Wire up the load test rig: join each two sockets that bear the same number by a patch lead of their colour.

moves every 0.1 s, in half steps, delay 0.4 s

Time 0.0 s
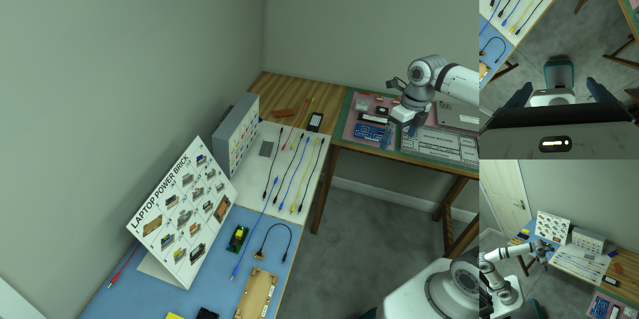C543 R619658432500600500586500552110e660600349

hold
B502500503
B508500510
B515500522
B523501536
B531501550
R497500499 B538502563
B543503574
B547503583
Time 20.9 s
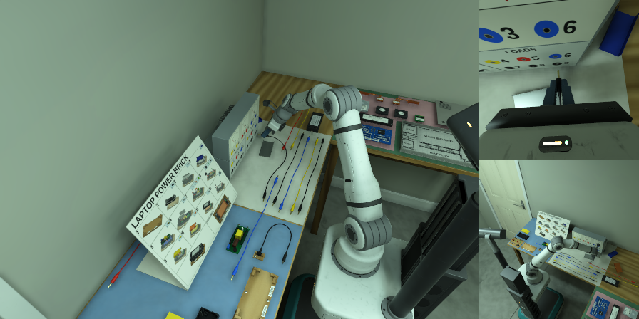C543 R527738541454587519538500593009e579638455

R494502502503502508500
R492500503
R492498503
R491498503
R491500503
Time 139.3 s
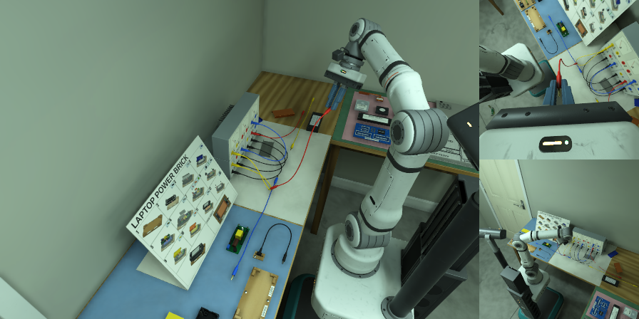C543 R572648462467589468431500572009e600612389

R514578580497490503500
R513580576497492503500
R513582572497492503500
R512584570497492503500
R510586569497492503500
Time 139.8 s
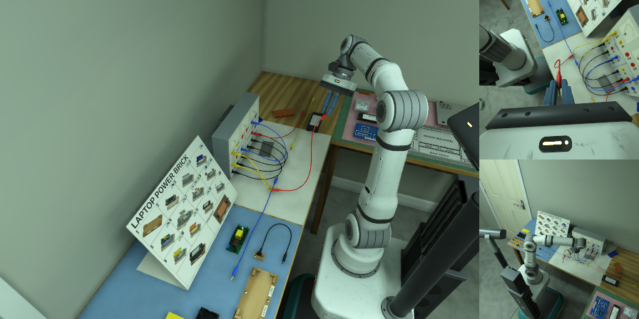C543 R576668482467586461424500565009e599615412

R509590567497494503500
R510592562497494503500
R508592559497494503500
R508594557496494501500
R507596555496494501500
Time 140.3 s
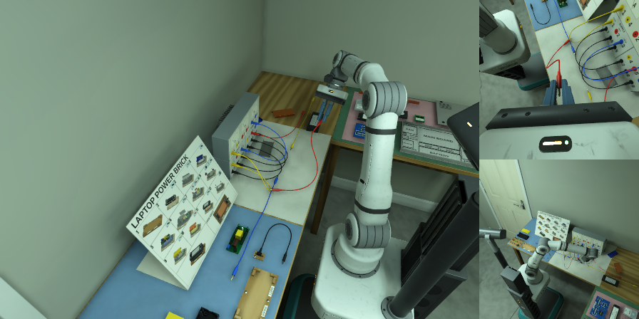C543 R579690502468583455419500558009e599623437

R507596555497494503500
R506594553497494503500
R505584545
R503570533498498501500
R501554521498498501500
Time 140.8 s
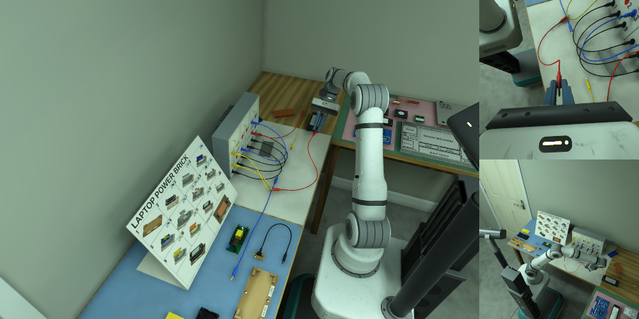C543 R581718519469580449415500553009e600642463

R499548515
R500542511499500503500
R500534506
R501520502
hold
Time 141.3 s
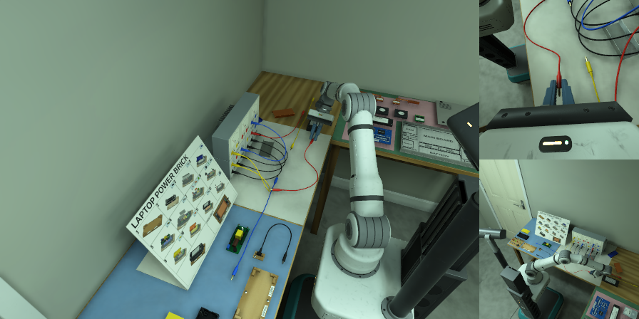C543 R582736528469579446413500550009e600655473

hold
hold
hold
hold
hold
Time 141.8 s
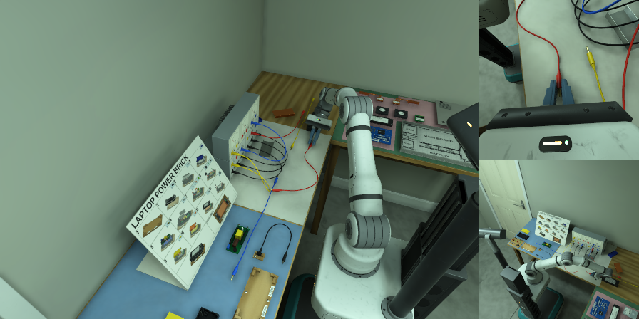C543 R582743530468578446413500550009e601659477

hold
hold
R500500500
hold
R500500500500500500510
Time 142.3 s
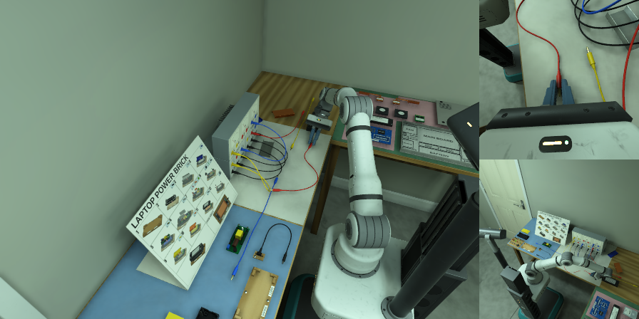C543 R582743530468578446413500550009e601659477

hold
hold
hold
hold
hold
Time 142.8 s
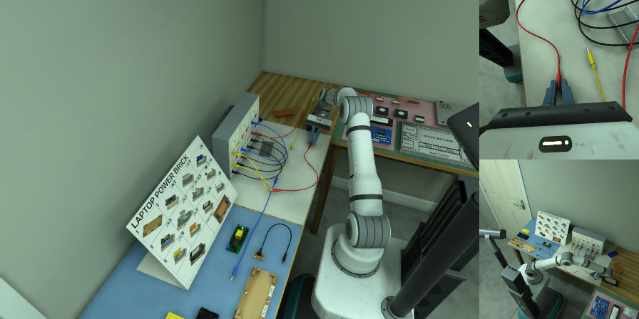C543 R582743530468578446413500550009e601659477

R500490500
R499474498
R493454488500504500503
R485434469501510497500
R471434442503520497500
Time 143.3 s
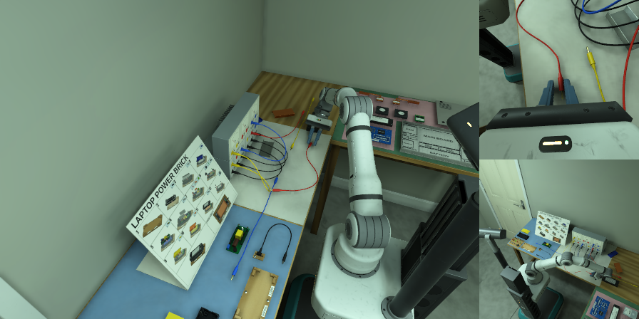C543 R582743530469578446413500550019e601659477

R456454414505530496500
R450472397505536496500
R446478392505538496500
R446480390504538494500
R446480390504538494500
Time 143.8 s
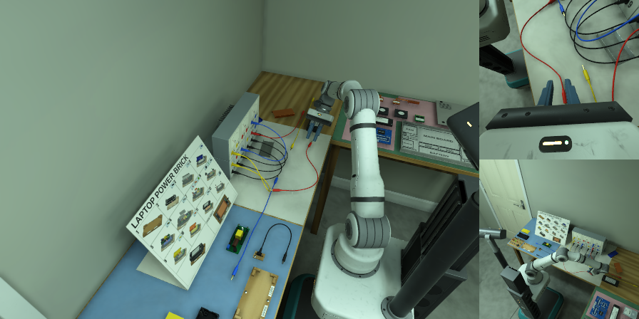C543 R576729518463580452421500562022e599641462

R444482392502538495500
R443486395502540495500
R436494398502544495500
R427502403502550495500
R424510413501552496500
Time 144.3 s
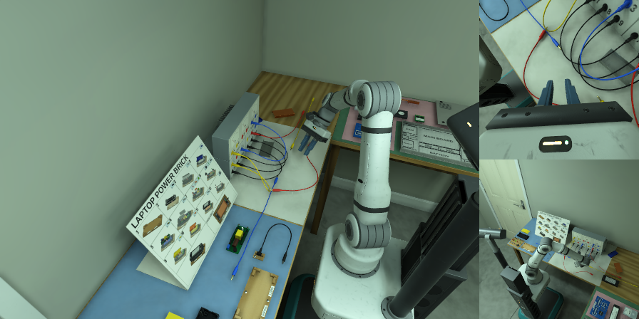C543 R563724492454583469445500583022e597623437

R424520423501550496500
R439532441499540498500
R459546464499526498500
R479552484499514498500
R491548493
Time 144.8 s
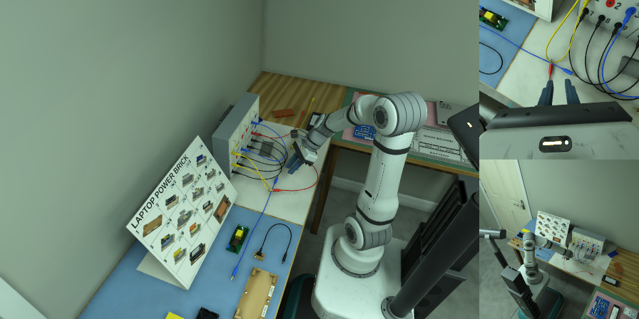C543 R545725466450586493486500599022e596613406

R497532497
R500514500
hold
hold
hold
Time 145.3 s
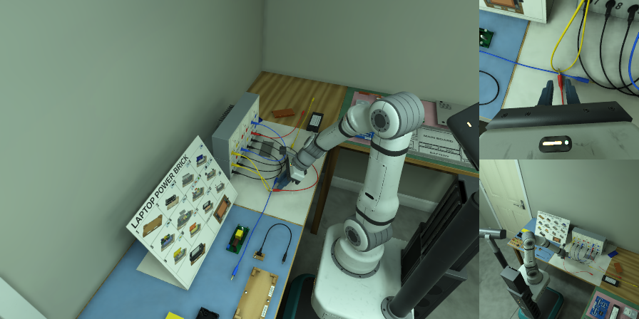C543 R538736459451587501503500600022e594613404

hold
R492510503501498502500
R485520505501496502500
R485530505501496502500
R492530501501496502500
R497522499
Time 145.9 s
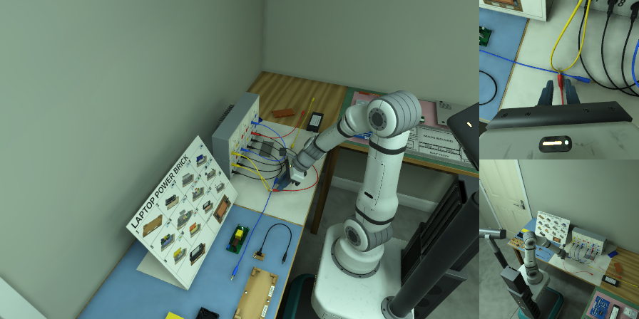C543 R537738459450587501503500600022e592614407

R500510500500500500477
R500504500
hold
hold
hold
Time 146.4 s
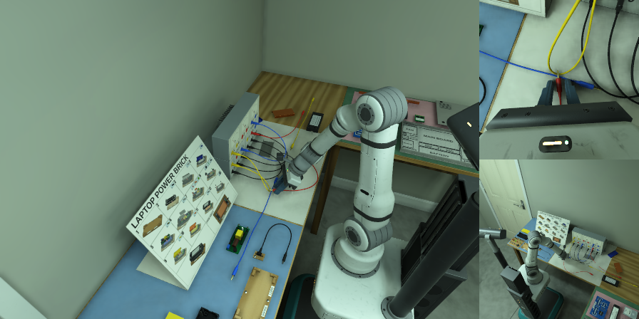C543 R535744460450586500500500600022e589616414

hold
R501500502
R513494502
R526482501500502500500
R533466503500506500500
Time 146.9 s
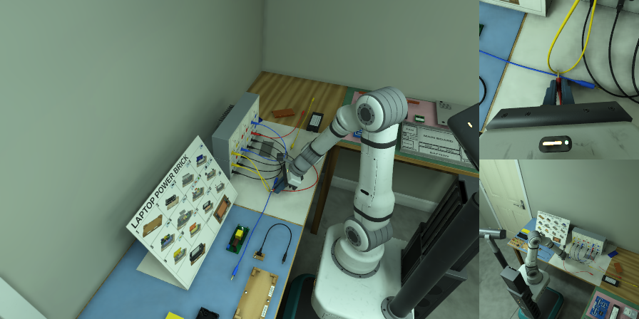C543 R535744459449586500500500600009e589616414

R528450507500510500500
R513426519499514498500
R496402531499518498500
R485388541500522500500
R476388547500524500500
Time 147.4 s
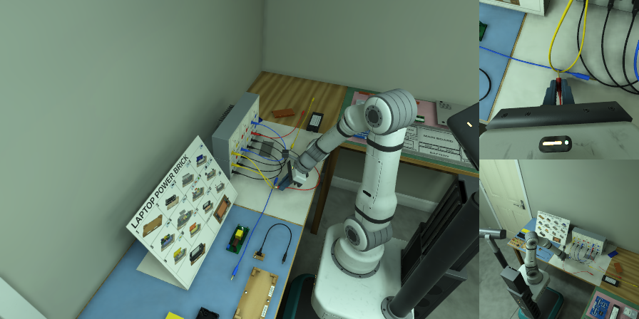C543 R540739460449586502503500600009e592614409

R453408557500526500500
R426436565500526500500
R411474566499522503500
R413504559499518503500
R429530545501512502500
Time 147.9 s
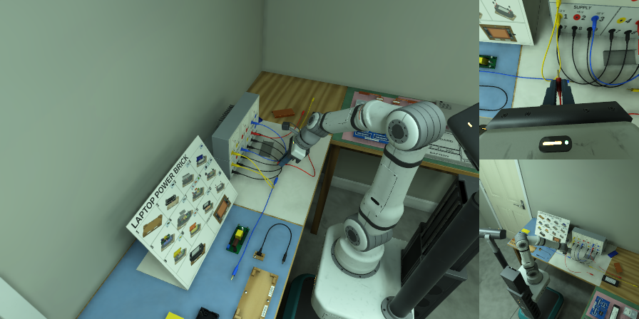C543 R538712470451587511522500598009e600612392

R443546531501508502500
R456558520
R463564515
R466564512
R471558513
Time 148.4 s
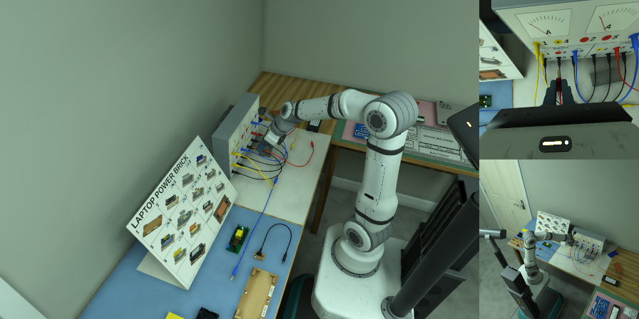C543 R517711484453587518537500593009e591614405

R476538511
R481518507
R491504503
hold
hold
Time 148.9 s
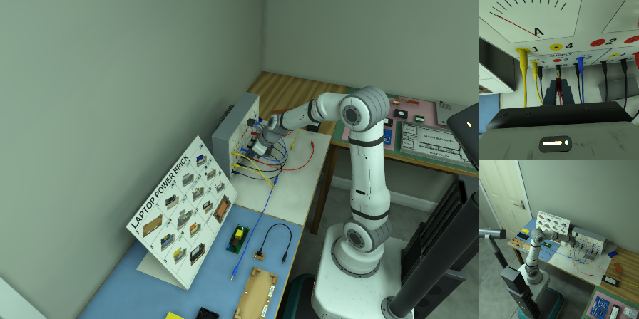C543 R507727488453586519538500592009e580618418

hold
hold
R498500501
R496502501499498498500
R492502503499498496500
R491502503
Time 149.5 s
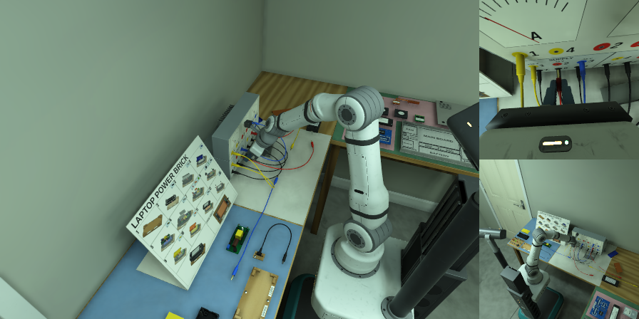C543 R505728489453586519538500592009e578619420

R491500503
R491500503
R491500503
R491500503
R491500503
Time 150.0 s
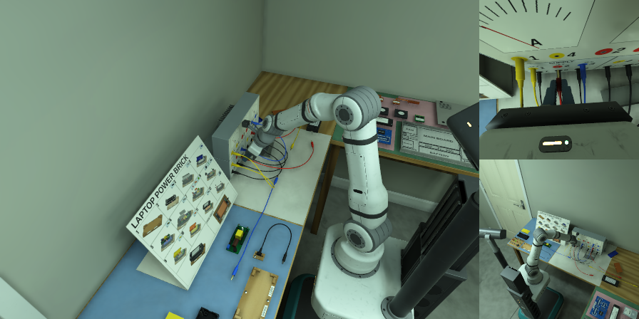C543 R504728490454587518537500593009e577620421

R491500503
R491500505
hold
hold
hold
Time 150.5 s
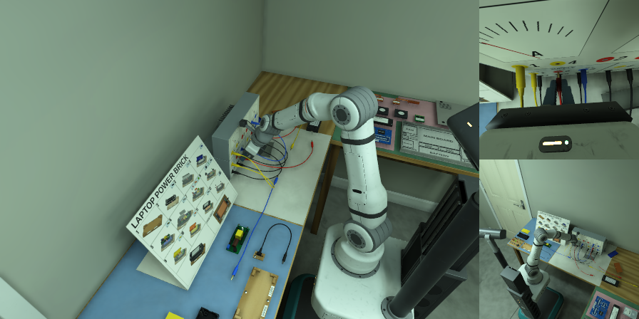C543 R501728491454587518537500593009e575621423

R486500507
R478500510
R474500511
R471500513
hold
hold
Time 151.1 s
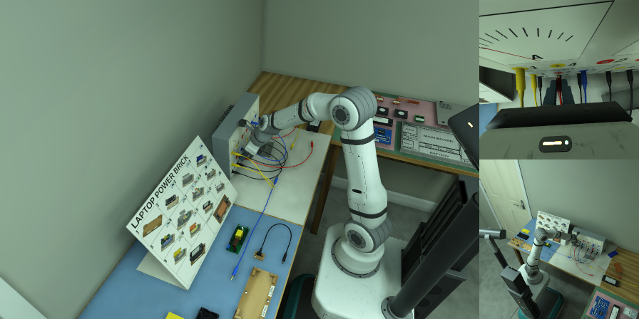C543 R500728491455587518537501593009e574621423

R488500507
R494500502
hold
hold
R500500500500500500500
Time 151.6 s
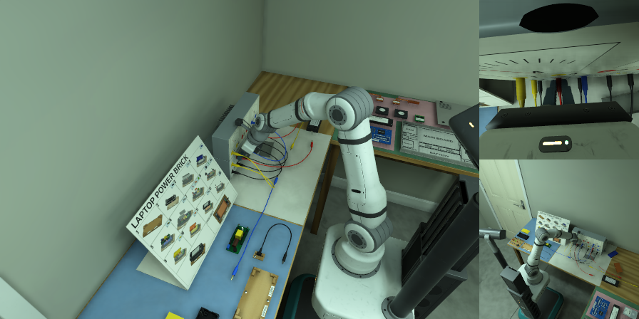C543 R498728492456588517537501593009e573622424

hold
hold
hold
R500500500500500500510
hold
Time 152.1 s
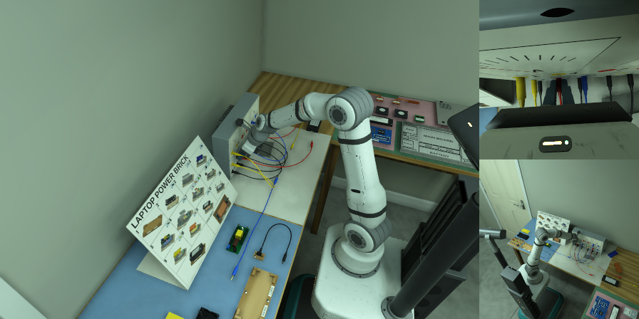C543 R498728492456588517537500593009e573622424

hold
hold
hold
R504488499501500502500
R511472496
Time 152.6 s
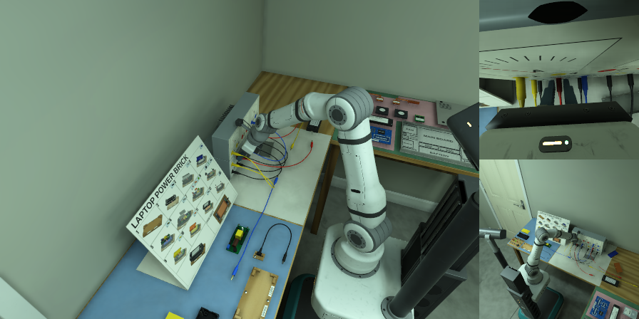C543 R498728492456588517537500593019e573622424

R524446491501500502500
R540424486500500500503
R557412488500508500500
R573414497500516500500
R588444521500532500500
R602480546500550500500
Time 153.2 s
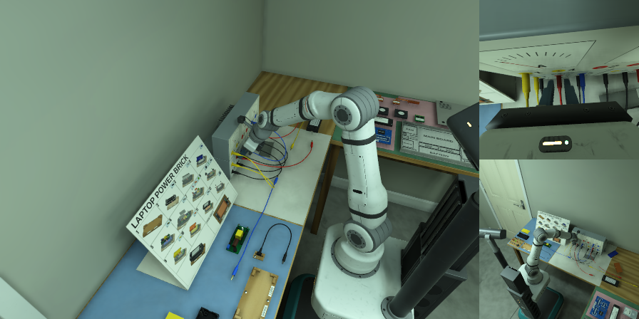C543 R501722491455587518537500593019e577619420

R607512561500560500500
R608528563502562499500
R608536563502562499500
R608540563500562500500
R607540561500562500500
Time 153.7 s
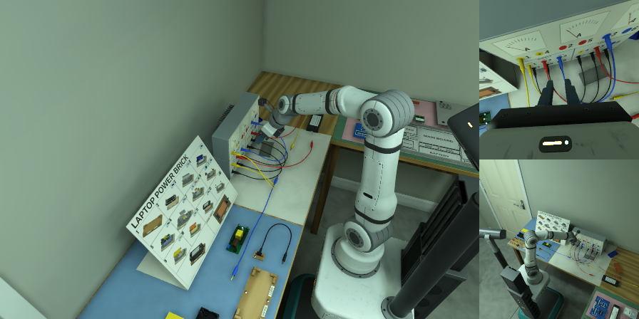C543 R524706496461587530562501579022e591614407

R609540561501562497500
R609540561501562497500
R607540561502562499500
R601540557502560499500
R592542550501554497500
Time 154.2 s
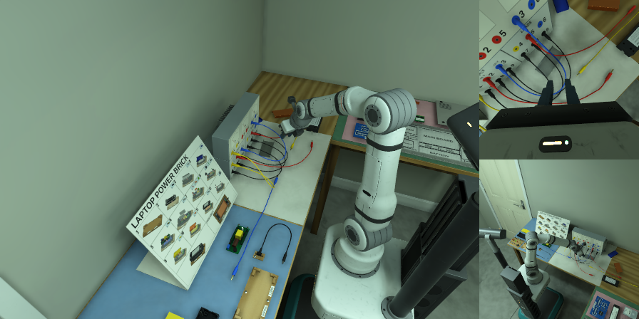C543 R550714511480587545592501539022e592615411

R569550537501540497500
R540558524502524499500
R519556510500512500500
R508546504
R503528501
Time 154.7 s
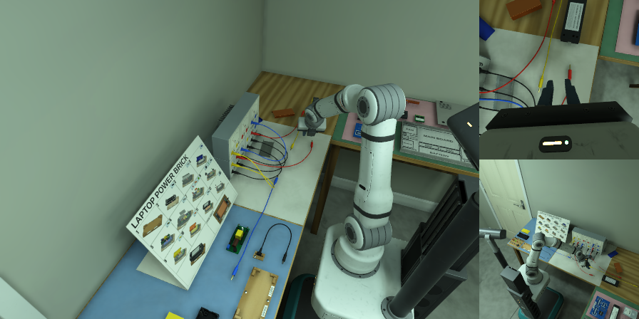C543 R577725525507587549599500486022e592618424

hold
hold
hold
hold
R503512508500496500500
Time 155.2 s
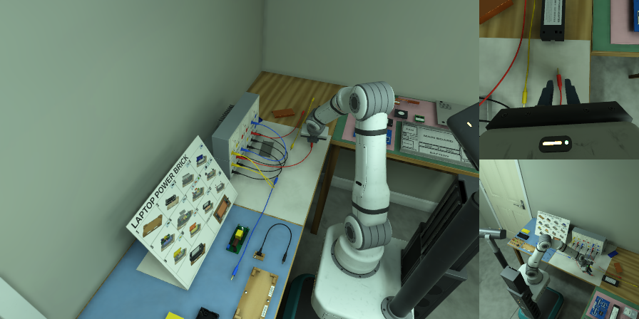C543 R583737529513587548597500475022e590622434

R503524514500492500500
R503532514500492500500
R501530508
R501522502
R501512502500500500477
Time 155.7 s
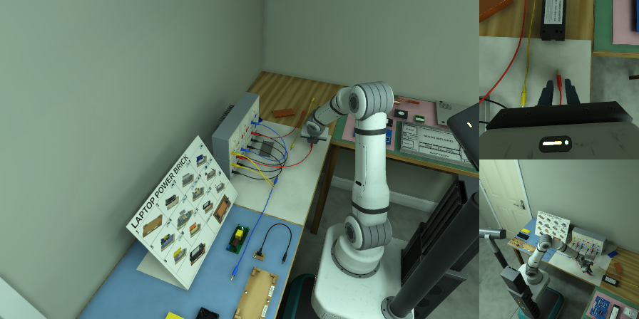C543 R583739530512587548597500477022e590623435

R500504500
hold
R502504499500500500500
hold
hold
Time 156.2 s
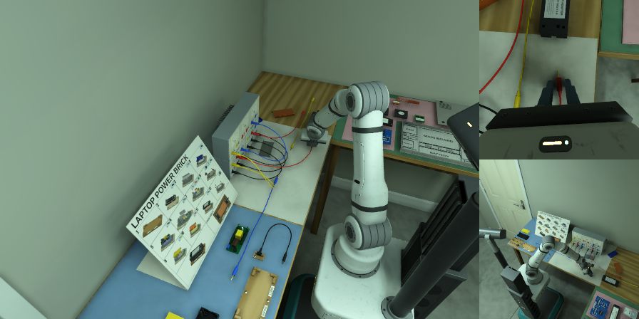C543 R583744531510587549598500479022e590625440

R503502501
R502488499
R502466499
R495436498500496500500
R487416494500490500500
R468402488500474500500
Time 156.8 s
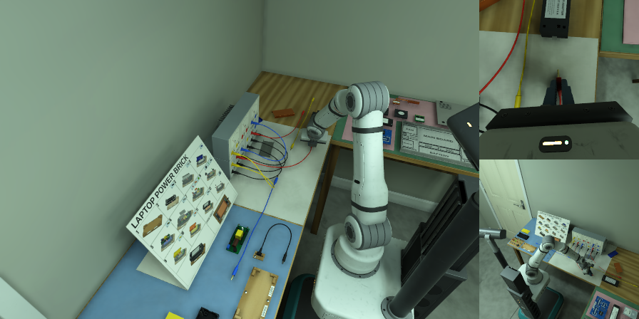C543 R583744531510586549598500480009e590625440

R450398478500460500500
R430402470500448500500
R413414465500438500500
R398436458500432500500
R387460451498430501500
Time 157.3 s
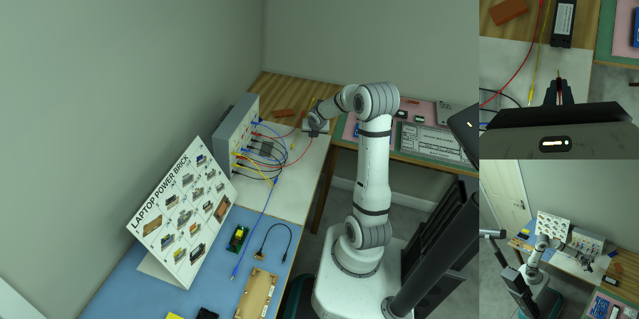C543 R580727530506586550599500488009e592620428

R380476450498430501500
R377484448500430500500
R377492447500430500500
R379498446500434500500
R387506451498440501500
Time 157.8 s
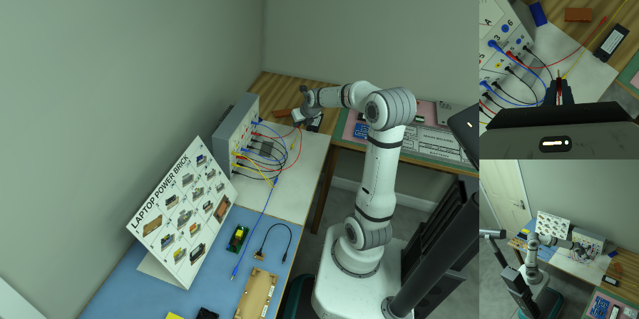C543 R556707519479586546591500542009e593615413

R398516458498450501500
R424534476500468500500
R450548497500486500500
R469538507
R480520509
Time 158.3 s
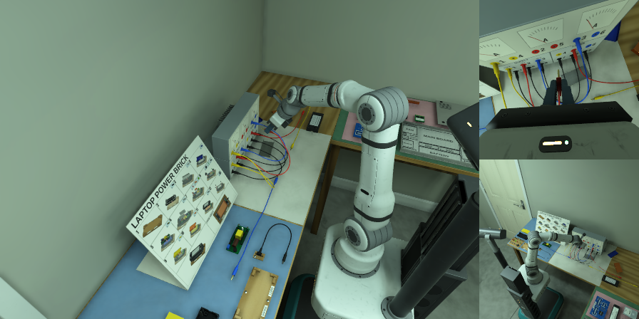C543 R522705504456587524547499588009e587616416

R491506503
hold
hold
hold
hold
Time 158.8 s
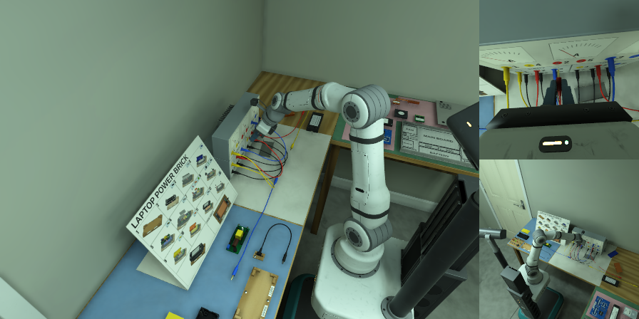C543 R511713504454587519538500593009e582619422

R498500501500498500500
R494500502501498502500
R492500503501498502500
R491500503
R491498503
R491498503
R491498503
